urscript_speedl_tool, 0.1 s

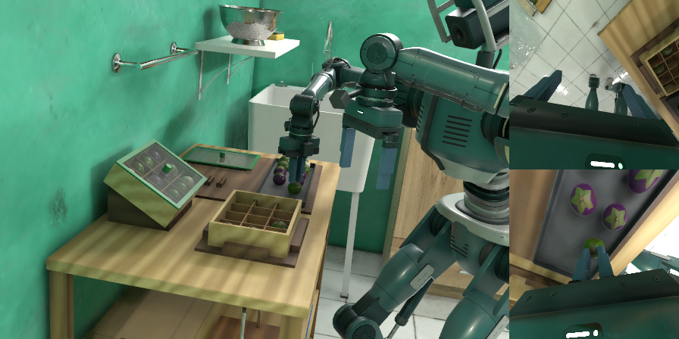R 163 499 1550, 1 100 1, 84 -1 55, 14. L 220 288 970, 0 100 0, -39 0 92, 110. Base. Camera 1318, 3 30 95, 100 -9 0

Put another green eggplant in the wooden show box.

speedl(in_tool([0.000, -0.002, -0.006, 0.00, 0.00, 0.00]), a=5) # right
rq_move(255) # right
speedl(in_tool([0.000, 0.000, 0.000, 0.00, 0.00, 0.00]), a=5) # left
rq_move(0) # left
set_base([0.000, 0.000, 0.00])
